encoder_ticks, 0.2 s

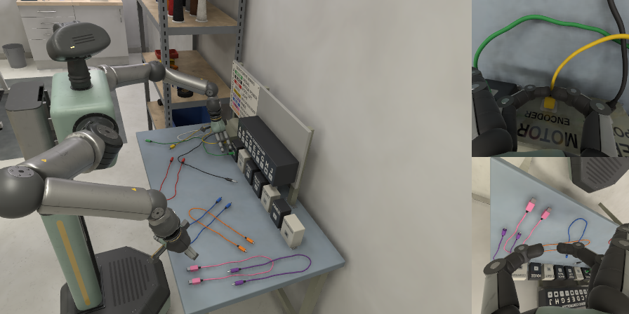R joints 54 128 -78 137 -43 13 -16, 263 -448 157, 28 26 -92, -52 85 8, 18, tips 0 -19 129, 23 100 131, 0 17 130, -23 100 131. L joints 82 36 -99 66 -63 2 31, 665 268 34, 16 -13 -98, 0 99 -13, 0, tips 0 11 128, 23 -102 129, 0 -7 130, -23 -100 132. Torso joints 743. Base. Camera 99 -1102 1020, 36 73 -59, 92 -39 8
2667,3504,1155,3611,1559,2192,1866,18,0,-19,129,23,100,131,0,17,130,-23,100,131,2980,2462,923,2798,1331,2067,2397,0,0,11,128,23,-102,129,0,-7,130,-23,-100,132,743,0,0,2048

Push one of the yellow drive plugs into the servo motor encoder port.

2666,3499,1158,3609,1556,2191,1869,18,0,-18,129,23,103,128,0,17,131,-23,103,128,2981,2441,920,2757,1335,2079,2382,0,0,-2,120,23,-104,128,0,13,115,-23,-104,128,743,0,0,2048
